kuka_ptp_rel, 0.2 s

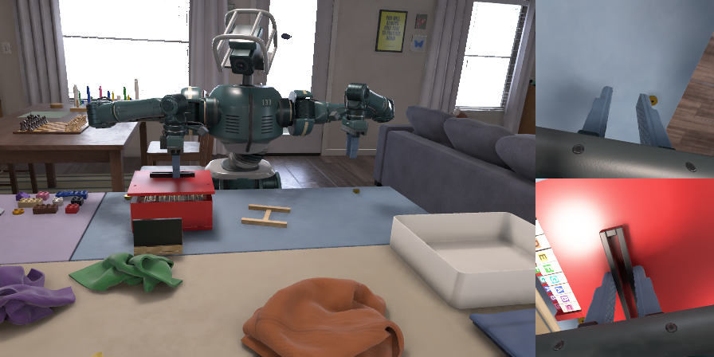R joints 92 64 -78 121 -82 101 -33, 376 -262 138, 0 0 -100, 100 1 0, 22. L joints 114 83 -92 129 -73 105 -41, 310 331 180, 1 0 -100, -100 -1 -1, 30. Torso joints 264. Base. Camera 1605 -227 507, -93 19 -30, 19 98 4

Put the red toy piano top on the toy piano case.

R: PTP_REL {A1 -0.36, A2 0.25, A3 -0.16, A4 0.11, A5 -0.28, A6 -0.31, A7 0.06}
R: GRIP(0.4)
